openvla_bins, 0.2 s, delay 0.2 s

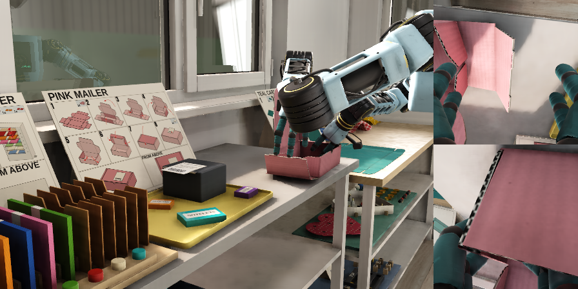R 337 21 1516, -41 62 67, -56 40 -72, 3, tips 19 -8 131, 19 10 130, -19 7 129, -19 -12 131. L 202 4 1242, -4 96 27, -48 22 -85, 104, tips 18 61 131, 19 -60 131, -19 -61 131, -19 61 131. Base. Camera 344, 0 -98 -19

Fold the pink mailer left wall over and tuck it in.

128 128 128 128 128 128 0 128 128 128 128 128 128 128 128 128 128 128 128 120 129 120 135 129 120 201 128 125 128 128 131 128 128 130 128 128 125 128 128 128 128
